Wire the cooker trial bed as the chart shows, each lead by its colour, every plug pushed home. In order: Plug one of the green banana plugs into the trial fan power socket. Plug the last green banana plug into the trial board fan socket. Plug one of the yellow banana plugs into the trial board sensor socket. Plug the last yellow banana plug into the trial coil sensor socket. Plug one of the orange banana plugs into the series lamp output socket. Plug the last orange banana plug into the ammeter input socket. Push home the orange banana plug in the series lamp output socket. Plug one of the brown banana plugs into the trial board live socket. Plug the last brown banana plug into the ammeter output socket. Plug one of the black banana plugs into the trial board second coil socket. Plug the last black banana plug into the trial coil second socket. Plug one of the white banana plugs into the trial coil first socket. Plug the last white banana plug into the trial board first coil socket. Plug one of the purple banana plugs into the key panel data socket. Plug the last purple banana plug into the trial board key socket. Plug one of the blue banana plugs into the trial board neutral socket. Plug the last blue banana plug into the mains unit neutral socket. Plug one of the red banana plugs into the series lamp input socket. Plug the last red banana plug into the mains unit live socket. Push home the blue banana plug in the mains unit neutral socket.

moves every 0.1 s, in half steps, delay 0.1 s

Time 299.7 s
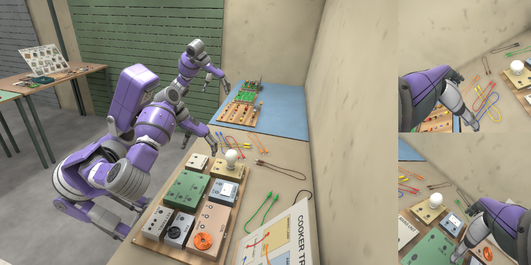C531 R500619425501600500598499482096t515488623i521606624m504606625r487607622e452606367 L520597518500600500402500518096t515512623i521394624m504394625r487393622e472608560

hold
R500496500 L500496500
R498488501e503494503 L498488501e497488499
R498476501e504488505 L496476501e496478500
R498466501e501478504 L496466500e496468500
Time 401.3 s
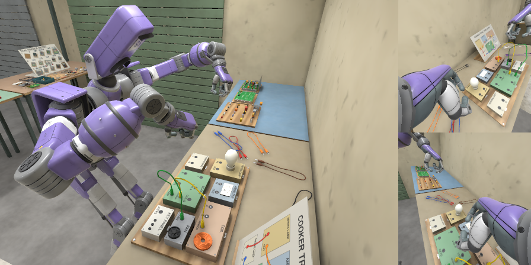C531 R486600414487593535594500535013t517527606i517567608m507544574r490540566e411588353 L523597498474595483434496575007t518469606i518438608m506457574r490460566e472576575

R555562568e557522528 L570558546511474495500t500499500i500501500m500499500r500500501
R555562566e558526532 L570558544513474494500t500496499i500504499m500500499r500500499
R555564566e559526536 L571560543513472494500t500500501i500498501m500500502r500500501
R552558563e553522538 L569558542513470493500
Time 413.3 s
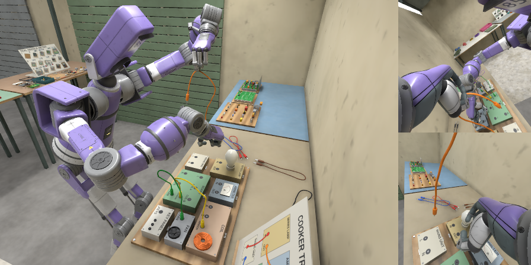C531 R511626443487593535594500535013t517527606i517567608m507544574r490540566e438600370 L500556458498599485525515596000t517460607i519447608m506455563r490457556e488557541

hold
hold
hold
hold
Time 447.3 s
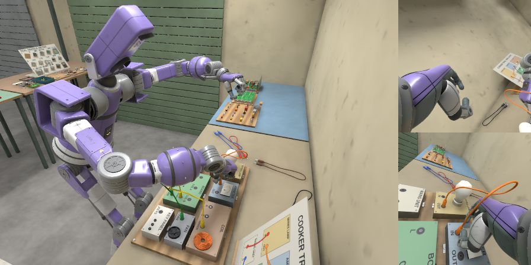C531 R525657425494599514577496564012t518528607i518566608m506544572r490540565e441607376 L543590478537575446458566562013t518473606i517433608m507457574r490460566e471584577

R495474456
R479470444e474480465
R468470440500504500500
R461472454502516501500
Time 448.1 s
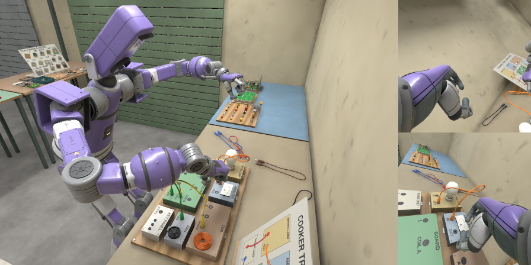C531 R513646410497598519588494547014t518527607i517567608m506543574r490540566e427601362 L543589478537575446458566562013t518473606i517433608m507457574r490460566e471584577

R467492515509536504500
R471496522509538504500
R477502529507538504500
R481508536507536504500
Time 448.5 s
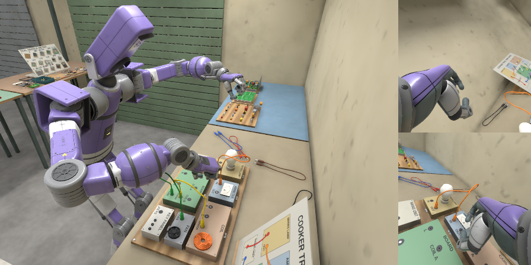C531 R507644414501597525598493520014t518527607i517567608m506543574r490540566e419600357 L543589478537575446458566562013t518473606i517433608m507457574r490460566e471584577

R484512540507536502500
R484512541509536502500e511516510
R486512541509536502500
R487512543507538504500
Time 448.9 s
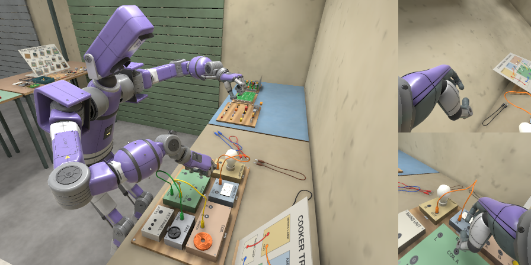C531 R503646423507595529600495493014t518527607i517567608m506543574r490540566e420603358 L543590478537575446458566562013t518473606i517433608m507457574r490460566e471584577

R487512543507538504500
R490514542507536502500
R497514542506532500500
R510516547506526500500
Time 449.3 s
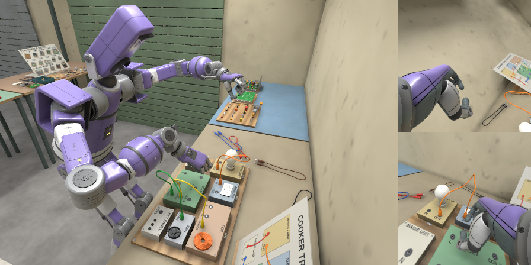C531 R501649432514594532594497466014t518527607i517567608m506543574r490540566e425609363 L543589478537575446458566563013t518473606i517433608m507457574r490460566e471584576

R525520549504520501500e547522545
R536522548502514501500e551516551
R541522545502512501500e547516552
R545520538502510501500
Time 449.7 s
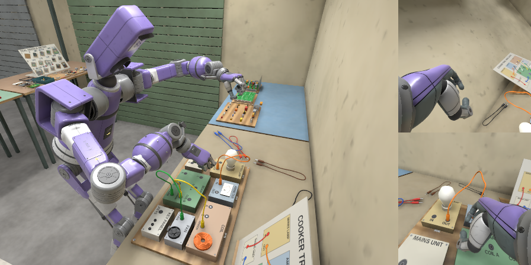C531 R507653443518593532589499454014t518527607i517567608m506543574r490540566e435615373 L543590478537575446458566563013t518473606i517433608m507457574r490460566e471584577

R547516529
R545510513500504500500
R539506498
R523502494
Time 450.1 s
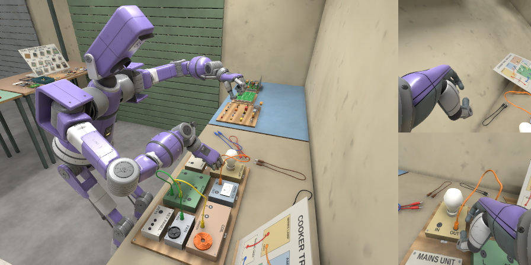C531 R517656447518593532586500450014t518527607i517567608m506543574r490540566e442617382 L543589478537575446458566562013t518473606i517433608m507457574r490460566e471584576

R508500498
hold
hold
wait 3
R499504498
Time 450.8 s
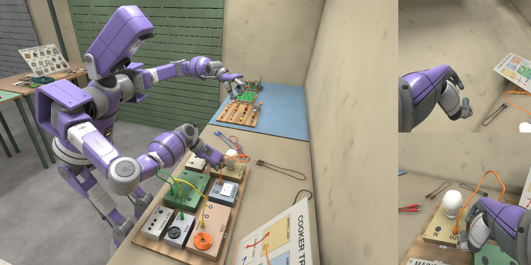C531 R519656447519593532586500450014t518527607i517567608m506543574r490540566e443617383 L543590478537575446458566562013t518473606i517433608m507457574r490460566e471584576

hold
hold
hold
R507506511
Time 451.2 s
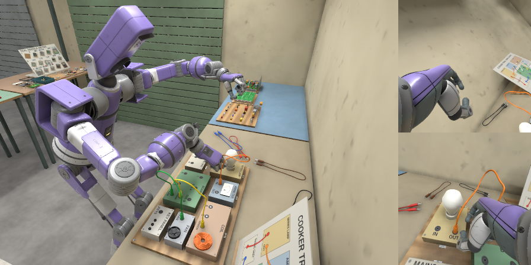C531 R519657446519593532586500450014t518527607i517567608m506543574r490540566e443617383 L543590478537575446458566562013t518473606i517433608m507457574r490460566e471584576

R511512520
R512514522
R511510518
R505506511
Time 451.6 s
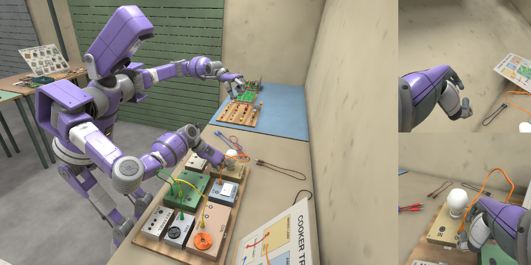C531 R521659450519593532586500450014t518527607i517567608m506543574r490540566e445618386 L543590478537575446458566562013t518473606i517433608m507457574r490460566e471584576

R501502504
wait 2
Rt500505499i500495500
hold
Ri501495500
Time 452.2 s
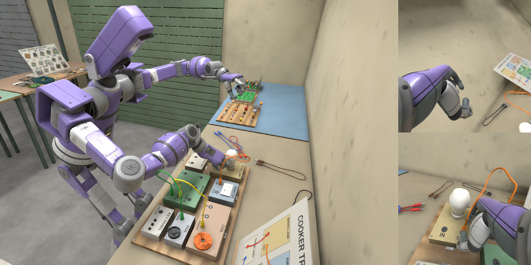C531 R522660451519593532586500450010t518529607i517565608m506543574r490540566e445619387 L543589478537575446458566562013t518473606i517433608m507457574r490460566e471584576

Rt500502500i501495500
Ri501495500
Rt500502500i500495500
Rt500503500i500495500
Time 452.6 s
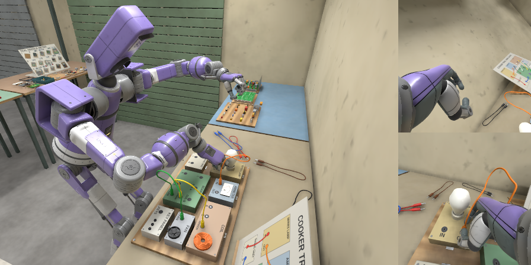C531 R522660451519593532586500450004t518532606i519560608m506543574r490540566e445619387 L543590478537575446458566562013t518473606i517433608m507457574r490460566e471584576

Rt500503500i500495500
Rt500503500i501495500
Rt500502499i501496498
Rt501511494i502489493m500500497r500500498
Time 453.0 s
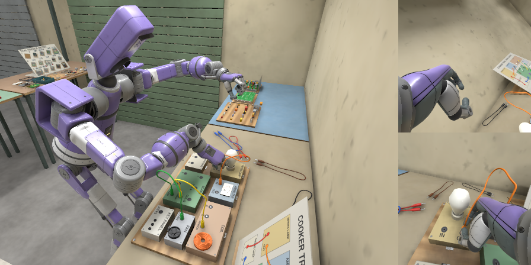C531 R522659451519593532586500449001t518534607i519556609m506543574r490540566e445619387 L543589478537575446458566562013t518473606i517433608m507457574r490460566e471584576

Rt502518489i504483487r500500497
Rt502520488i504481486m500500497
Rm500500497r500500497
Rt503520487m500500497r500500497
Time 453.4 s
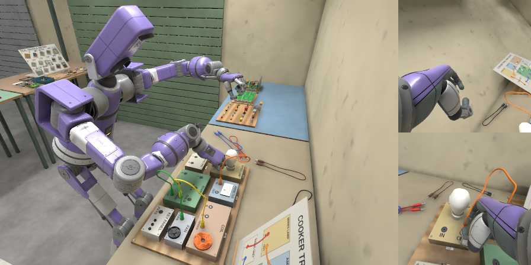C531 R522660451519593532586500449000t517534607i519556609m506544571r490540563e445619387 L543589478537575446458566562013t518473606i517433608m507457574r490460566e471584576

Rm500500497
Rm500500497r500500497
hold
Rm500500497r500501497
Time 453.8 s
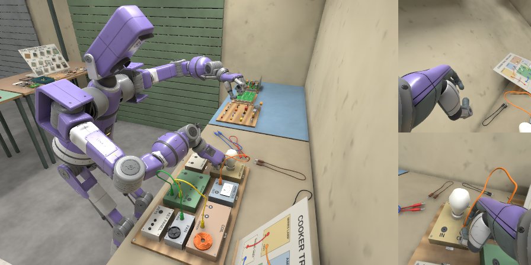C531 R522660451519593532586500449000t518534607i519556609m506544567r490540559e445619387 L543589478537575446458566562013t518473606i517433608m507457574r490460566e471584576

R501504502
R499508502m500500497r500501498e500498500
R499512504
R497518505
R497522505i504480486m500501499r500501499
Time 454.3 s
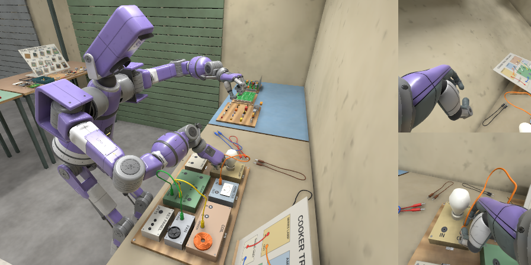C531 R522660451519593532586500449000t518534607i519556609m507544564r490542557e445618387 L543589478537575446458566562013t518473606i517433608m507457574r490460566e471584577

R495526505
R496530507
R496528509
R496530509
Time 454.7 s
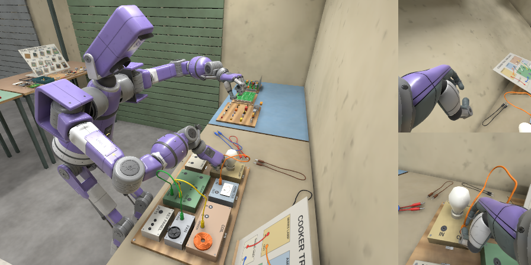C531 R522661451520592532586499449001t518535606i519556608m506545563r490543556e445619387 L543589478537575446458566563013t518473606i517433608m507457574r490460566e471584576

hold
R496528509
hold
R498522509
R500510506
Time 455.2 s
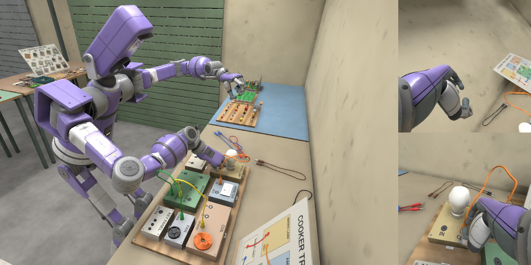C531 R522661451520592532586499449001t518535605i519557608m506545563r490543556e445620387 L543589478537575446458566563013t518473606i517433608m507457574r490460566e471584577

R499500504
R501492504
R501490504
R501490504
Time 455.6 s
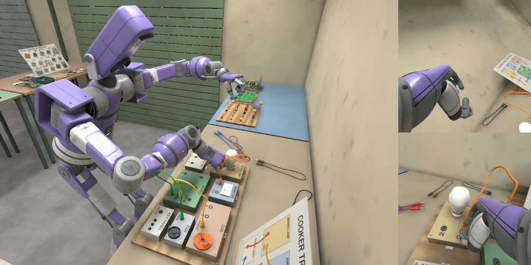C531 R522661451518593532586500449000t517535607i518556610m506545563r490543556e445619387 L543590478537575446458566562013t518473606i517433608m507457574r490460566e471584577

hold
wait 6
R499498504
R500504506e502498499
R500510506e502498501
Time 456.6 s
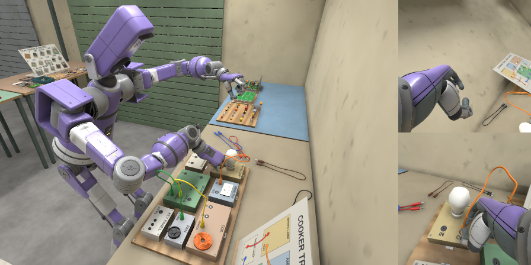C531 R522661451519593532586500449000t517535607i518556610m506545563r490543556e445619387 L543589478537575446458566563013t518473606i517433608m507457574r490460566e471584576

R498514507
R498520509
R496526509
R496530509
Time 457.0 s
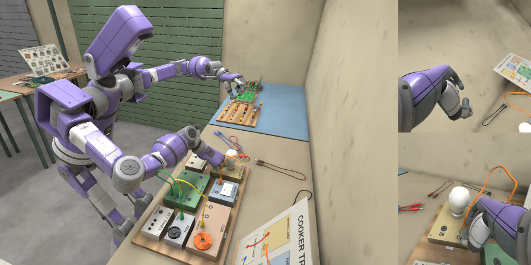C531 R522661451520592532586499449001t517535606i519556609m506545563r490543556e445619387 L543589478537575446458566563013t518473606i517433608m507457574r490460566e471584576

R497534511
R497534511
R497528511
hold
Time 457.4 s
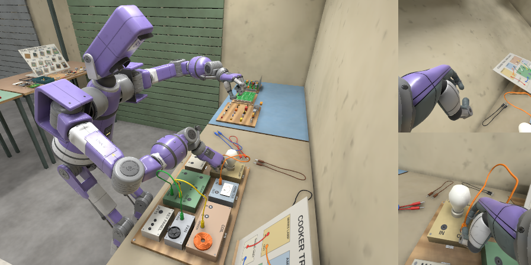C531 R522662451520592532586499449000t517535605i518557609m506545563r490543556e445620387 L543589478537575446458566563013t518473606i517433608m507457574r490460566e471584576

R497520511
R498502509
R500488506
R502480506
